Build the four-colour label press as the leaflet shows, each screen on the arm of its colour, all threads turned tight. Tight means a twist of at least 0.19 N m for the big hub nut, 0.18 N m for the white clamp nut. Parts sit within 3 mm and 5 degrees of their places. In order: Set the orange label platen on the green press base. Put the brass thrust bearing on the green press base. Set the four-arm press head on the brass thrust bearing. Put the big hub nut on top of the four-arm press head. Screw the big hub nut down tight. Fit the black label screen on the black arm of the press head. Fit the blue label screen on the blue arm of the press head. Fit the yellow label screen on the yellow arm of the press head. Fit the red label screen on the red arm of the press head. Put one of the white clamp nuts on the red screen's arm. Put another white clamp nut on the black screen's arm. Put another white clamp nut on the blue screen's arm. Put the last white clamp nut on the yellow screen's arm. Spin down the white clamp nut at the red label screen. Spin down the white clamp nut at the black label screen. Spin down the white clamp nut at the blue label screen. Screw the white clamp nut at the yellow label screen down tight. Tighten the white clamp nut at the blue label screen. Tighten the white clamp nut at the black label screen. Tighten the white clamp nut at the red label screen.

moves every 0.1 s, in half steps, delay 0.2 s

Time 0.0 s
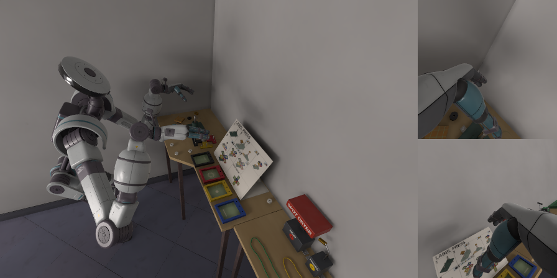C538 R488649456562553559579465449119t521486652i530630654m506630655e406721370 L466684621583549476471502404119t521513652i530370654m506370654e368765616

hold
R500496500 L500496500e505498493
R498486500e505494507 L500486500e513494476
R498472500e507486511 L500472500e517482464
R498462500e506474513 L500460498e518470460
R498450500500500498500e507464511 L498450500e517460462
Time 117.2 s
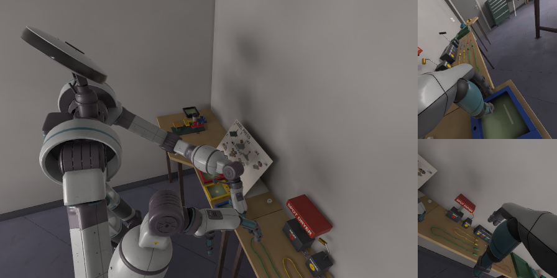C538 R523655329535593486592469525119t521486652i530630654m506630655e426704294 L543745407500600500462500593018t521461654i533424655m509422655e448703501

Lt500493499i500502499m500505500
Lt500494499m500505500
Lt500495498i499504499m500502499
Lt502484494i498510497m500507496
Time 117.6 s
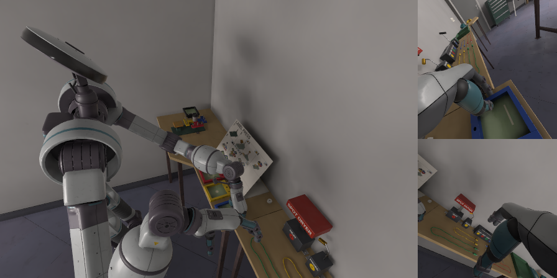C538 R523655329535593486592469525119t521486652i530630654m506630655e426704294 L543745407500600500462500593009t521456654i534427655m509427655e448703501

Lt503474490i498515495m499512494
L501498501t504471488i497516494m499513493
L500492500
L500486500i497515494
L500482500
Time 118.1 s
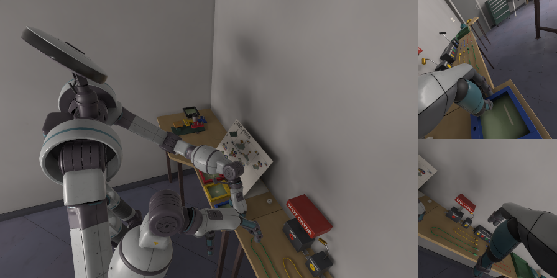C538 R524655329535593486592469525119t521486652i530630654m506630655e426704294 L543745407500600500462500593006t521455653i533429655m509428654e448703501

L500478500m499512494
L500476500
L500476500
L500476500
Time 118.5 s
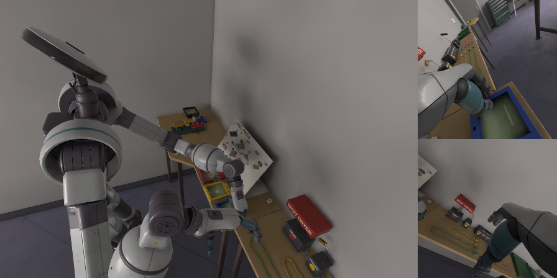C538 R524655329535593486592469525119t521486652i530630654m506630655e426704294 L543741407500600500462500593006t521455653i533429655m509428654e449702502

L500482500
L500490500
hold
hold
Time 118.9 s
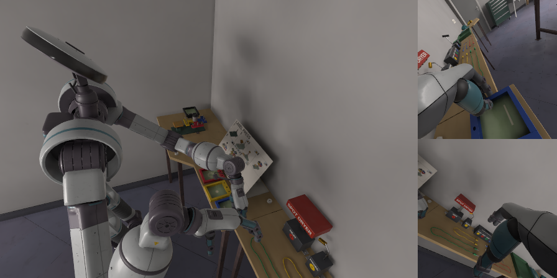C538 R524655329535593486592469525119t521486652i530630654m506630655e426704294 L543737407500600500462500593006t521455653i533429655m509428654e450701502

L500498500
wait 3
L490472502501490499500
L482444508501480496500
L472420526501470493500
L464418543502464491500
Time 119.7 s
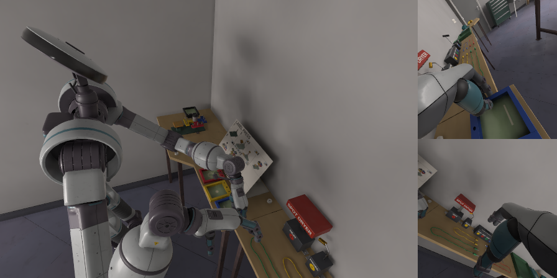C538 R524655329535593486592469525119t521486652i530630654m506630655e426704294 L542734407501600500458500591006t521455653i533429654m509428654e449701505

L464420562501462490500
L465430573499462489500
L468440584499462489500
L470446588499462489500
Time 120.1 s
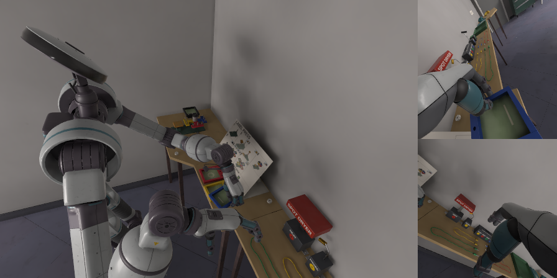C538 R523655329535593486592469525119t521486652i530630654m506630655e426704294 L535717417508600502437504578006t521455653i533429654m509428654e442704516

L470454594499462489500
L470460597499462489500
L472466601499462489500
L473470602498462487500
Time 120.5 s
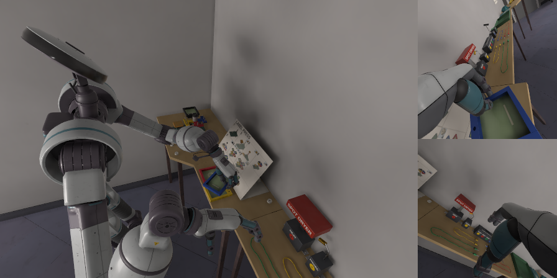C538 R524655329535593486592469525119t521486652i530630654m506630655e426704294 L528706435516599503419511558006t521455653i533429654m509428654e431707528

L475474603497464489500
L475476603497464489500
L476478605497462489500
L478480606494462489500
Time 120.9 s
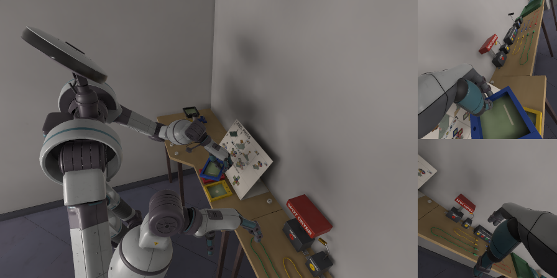C538 R524655329535593486592469525119t521486652i530630654m506630655e426704294 L523700456523597505408520534006t521455653i533429654m509428654e418710538

L478482609492462491500e436508539
L480486610492462491500e437504538
L481488612493462493500
L481490612493462493500
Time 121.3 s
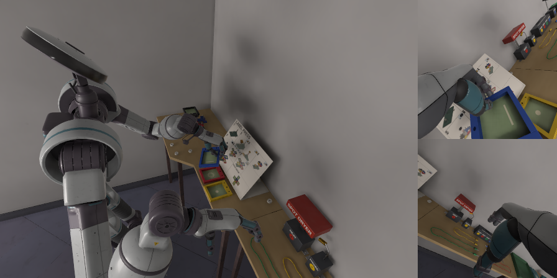C538 R524655329535593486592469525119t521486652i530630654m506630655e426704294 L518695478530595507405529508006t521455653i533429654m509428654e404712545

L481490612490462494500
L483494613488462495500
L482494613490462496500e452500521
L484494614489460498500e459496519
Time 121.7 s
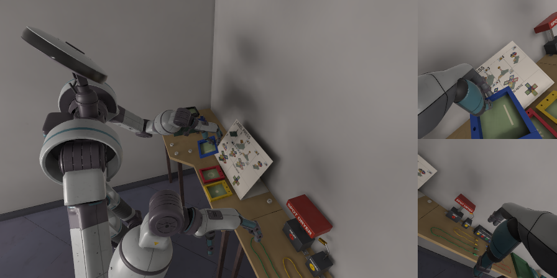C538 R524655329535593486592469525119t521486652i530630654m506630655e426704294 L514693500533594507408534480006t521455653i533429654m509428654e392713550

L484496614490460499500e464496516
L484498614489462501500e471498512
L485502613487462502500e477498511
L487502614487462502500
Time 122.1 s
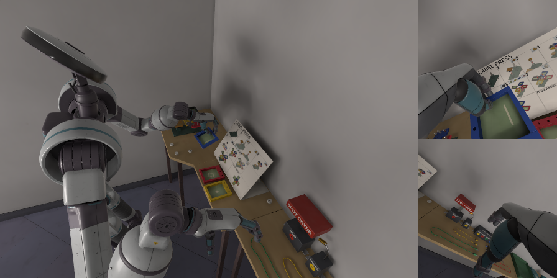C538 R524655329535593486592469525119t521486652i530630654m506630655e426704294 L510691523533594508418533453006t521455653i533429654m509428654e384713553

L490502614489462503500
L490504614489462506500
L491506612489462506500
L489508611489462506500e509490511
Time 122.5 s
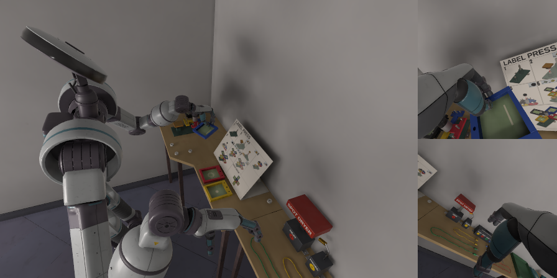C538 R524655329535593486592469525119t521486652i530630654m506630655e426704294 L506692549529595507435525428006t521455653i533429654m509428654e381712555

L491510610489460509500e515486513
L492510611489460509500e522484511
L495510611489462509500e526484510
L494518609491462510500e529484510
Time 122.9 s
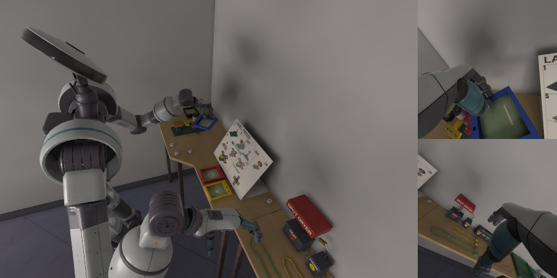C538 R524655329535593486592469525119t521486652i530630654m506630655e426704294 L503693569524597506454517413006t521455653i533429654m509428654e383709557

L496518609492462512500e533480511
L498518608492462512500e538478512
L499522606492462512500e539476510
L502530606494462510500e542476510
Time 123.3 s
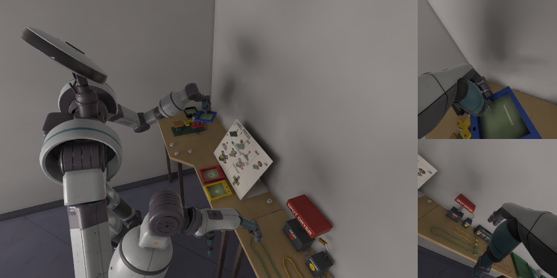C538 R524655329535593486592469525119t521486652i530630654m506630655e426704294 L502696594516599504481507402006t521455653i533429654m509428654e390705559

L505532606494462510500e546472509
L507540603495462512500e551470506
L513548597496462510500e555470501
L518556585498462509500
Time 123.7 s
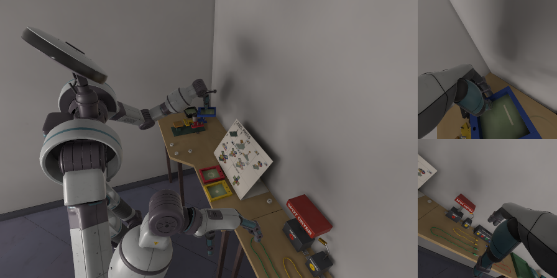C538 R524655329535593486592469525119t521486652i530630654m506630655e426704294 L501702614509600501505501400006t521455653i533429654m509428654e399700561

L522562562499468507500
L524556540500476506500
L517536517500486503500
L507514504
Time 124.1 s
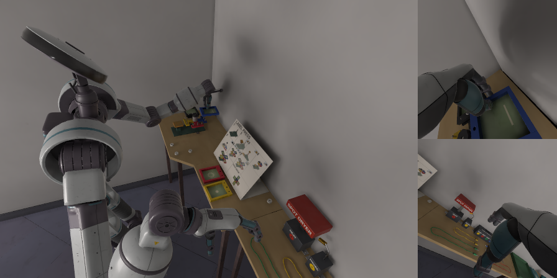C538 R524655329535593486592469525119t521486652i530630654m506630655e426704294 L504712630503600500529499404006t521455653i533429654m509428654e410695560

hold
hold
L500502500
hold
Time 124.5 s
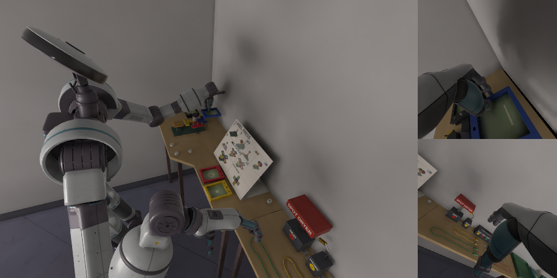C538 R524655329535593486592469525119t521486652i530630654m506630655e426704294 L505715631503600501533500406006t521455653i533429654m509428654e412695559

hold
hold
L498508496499500499500
L498514493497500497500
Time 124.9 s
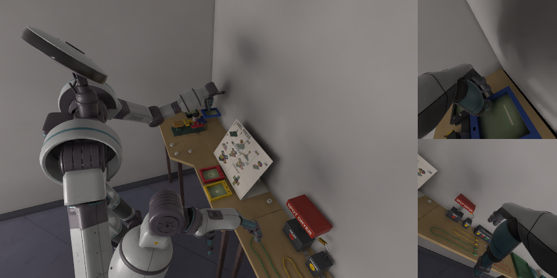C538 R524655329535593486592469525119t521486652i530630654m506630655e426704294 L506716631502600501533500406006t521455653i533429654m509428654e412695559

L498518496
L500514500
L500512500
L500512500
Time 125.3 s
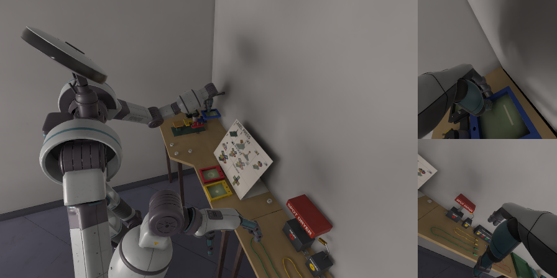C538 R524655329535593486592469525119t521486652i530630654m506630655e426704294 L505718630504600499533498406006t521455653i533429654m509428654e411696558

hold
L500502500
hold
hold
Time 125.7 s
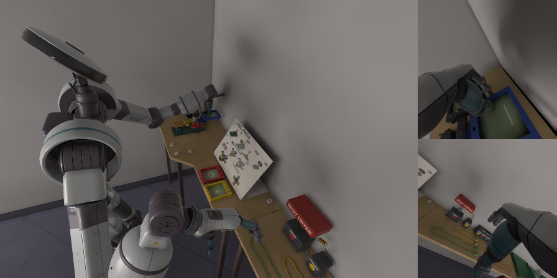C538 R524655329535593486592469525119t521486652i530630654m506630655e426704294 L505720630504600499533498406006t521455653i533429654m509428654e411697558

hold
L499506499499500499500
L497514500
L497520500
L499520499
L499520499
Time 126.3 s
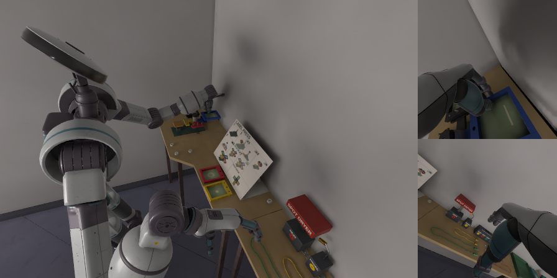C538 R524655329535593486592469525119t521486652i530630654m506630655e426704294 L505722630504600499533498406006t522455653i533429655m509428653e410698558

L499518499
hold
hold
L499512499
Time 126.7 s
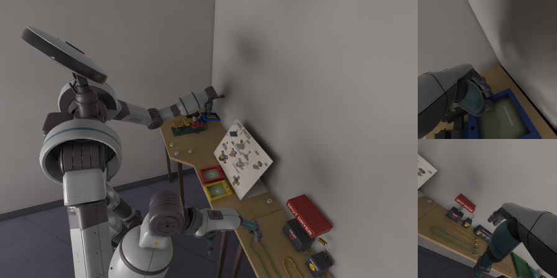C538 R524655329535593486592469525119t521486652i530630654m506630655e426704294 L505724631504600499533497406006t522454653i533428655m509428653e410698557

hold
hold
L496504496506500490500
L493498493513502479500
L490494494514502475500e439538496
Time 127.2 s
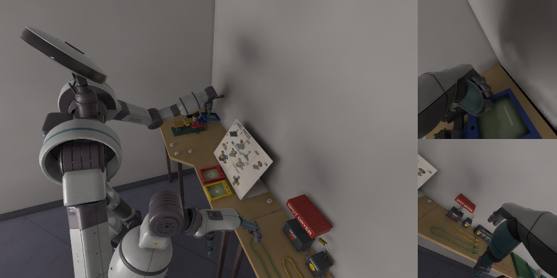C538 R524655329535593486592469525119t521486652i530630654m506630655e426704294 L505724630506600500533498406006t522454653i533428655m509428653e409699557

L490490494514502475500t502473489m498513495
L493494496510500485500
L498504496505500497500
L500512497499500501500
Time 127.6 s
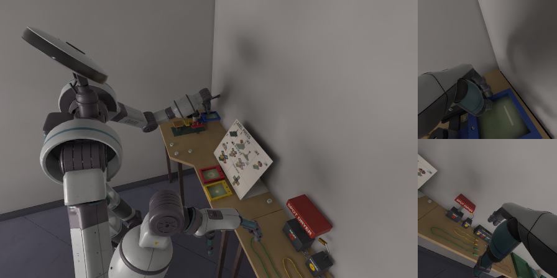C538 R523655329535593486592469525119t521486652i530630654m506630655e426704294 L504723630521597509532502405006t522454653i533428655m509428654e399705556

L499516499496500499500
L499512499499500499500
L497508497503500500500
L497510497501500501500
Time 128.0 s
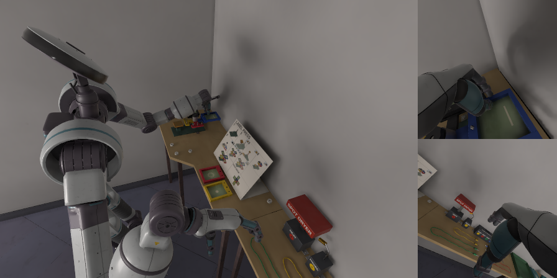C538 R524655329535593486592469525119t521486652i530630654m506630655e426704294 L505725630521597508532501405006t522455653i533428655m508428654e399706555

L499514499497500500500
L499514499
L497510497500500500500
hold
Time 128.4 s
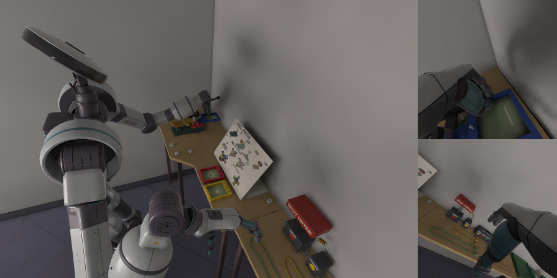C538 R524655329535593486592469525119t521486652i530630654m506630655e426704294 L505726630521597508532501405006t522454653i533428655m508428654e399706555

L497510497501500499500
hold
L497508497
hold
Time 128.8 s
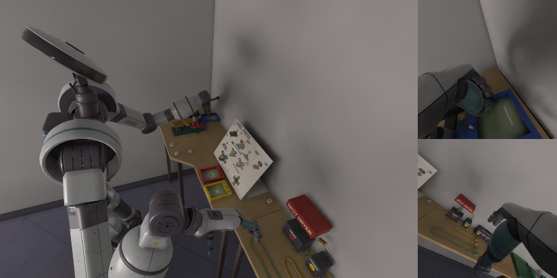C538 R524655329535593486592469525119t521486652i530630654m506630655e426704294 L505727630522597508532501405006t522454653i533428655m508428654e399706555

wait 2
Lt500486495i499508497m500506497
Lt499500500i500501500m500501500
Lt500501500i500499500m500499500
hold
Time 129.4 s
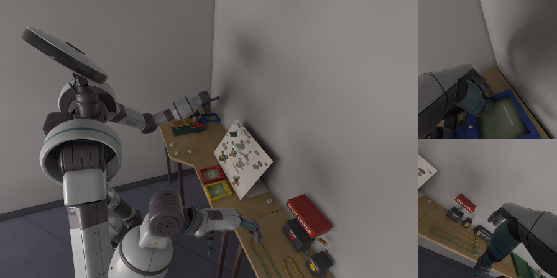C538 R524655329535593486592469525119t521486652i530630654m506630655e426704294 L505727630521597508532501405008t522455653i534427655m509427654e399707555

Lt499501500i499500500
Lt499502500i500499500m500500499
Lt498506500i500496499m500496499
Lt498511501i500493499m500492500
Lt498512501i500495500
